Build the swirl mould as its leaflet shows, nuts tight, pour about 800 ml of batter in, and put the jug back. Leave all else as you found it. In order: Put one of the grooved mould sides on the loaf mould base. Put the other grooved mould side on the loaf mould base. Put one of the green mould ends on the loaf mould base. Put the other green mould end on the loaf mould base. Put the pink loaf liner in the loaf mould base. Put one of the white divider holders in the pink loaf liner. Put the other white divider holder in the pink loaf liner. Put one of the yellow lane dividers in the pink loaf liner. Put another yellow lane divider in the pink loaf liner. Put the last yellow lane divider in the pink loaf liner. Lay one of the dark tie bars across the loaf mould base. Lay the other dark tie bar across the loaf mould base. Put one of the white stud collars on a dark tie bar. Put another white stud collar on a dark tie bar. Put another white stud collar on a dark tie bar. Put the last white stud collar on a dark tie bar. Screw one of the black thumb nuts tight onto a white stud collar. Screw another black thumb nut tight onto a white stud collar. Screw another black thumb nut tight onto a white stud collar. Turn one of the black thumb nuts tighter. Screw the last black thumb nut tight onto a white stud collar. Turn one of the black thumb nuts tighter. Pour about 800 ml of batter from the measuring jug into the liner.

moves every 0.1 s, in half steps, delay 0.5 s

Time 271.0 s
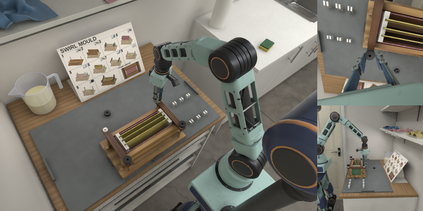C555 R519723419499600501445500417031e556602356

R502498497501464498500
R503498500501432498500
R502500501500404497500
R502500501500392497500
R500500500500392500500
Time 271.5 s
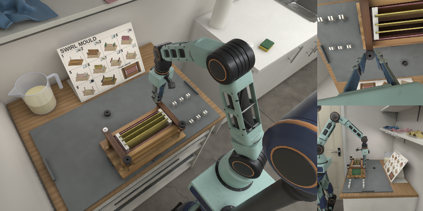C555 R519723419499600501431500427032e555602355

R500500500500390500500
R500500500500390500500
R500500500500388500500e526500519
R502500501500390500500
R502500501501392498500
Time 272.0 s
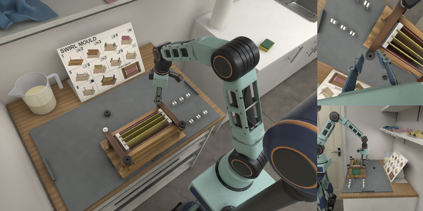C555 R519722418500600501500501400048e558601357

R500500500501392498500
R498500499498392499500
R500500500498392499500
R502502501500392500500
R500502500500392500500
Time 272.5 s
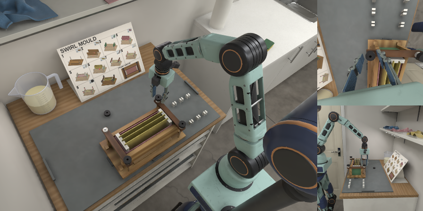C555 R519722419499600501586502449048e564601361

R500500500501390498500
R500500500501390498500e524504521
R500500500500390500500
R502500501500392500500
R500500500498390499500
